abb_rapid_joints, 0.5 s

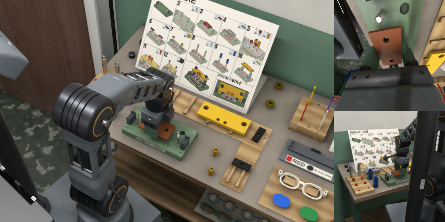R joints -12 -6 135 1 51 89, 339 60 67, 0 1 -100, 97 22 0, 55. Torso joints 360. Base. Camera -247 -487 1152, 47 41 -78, 67 -74 1
MoveAbsJ [-11.8,-6.2,135.4,0.5,51.0,88.5], vmax, fine, tool0;
g_MoveTo 54.9;
Set_torso [360.2];
Set_base [0.0,0.0,0.0];

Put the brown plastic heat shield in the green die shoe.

MoveAbsJ [-11.6,-4.7,136.5,0.5,48.3,88.4], vmax, fine, tool0;
g_MoveTo 45.0;
Set_base [0.2,0.0,0.0];
